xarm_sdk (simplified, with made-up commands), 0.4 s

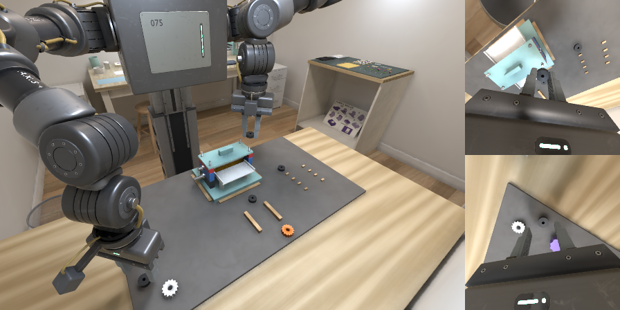R 616 -290 60, 0 -1 -100, -69 -72 0, 46. L 433 88 173, 0 0 -100, 67 74 0, 23. Base. Camera 880 -238 497, -69 41 -59, 50 87 1
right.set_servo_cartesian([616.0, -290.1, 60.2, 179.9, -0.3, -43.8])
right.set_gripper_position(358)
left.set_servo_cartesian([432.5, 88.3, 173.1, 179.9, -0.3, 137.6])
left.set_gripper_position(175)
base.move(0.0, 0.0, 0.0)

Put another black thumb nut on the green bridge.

right.set_servo_cartesian([615.4, -291.2, 25.7, 179.9, -0.4, -43.8])
left.set_servo_cartesian([432.7, 88.1, 173.1, 179.9, -0.3, 137.6])
left.set_gripper_position(0)
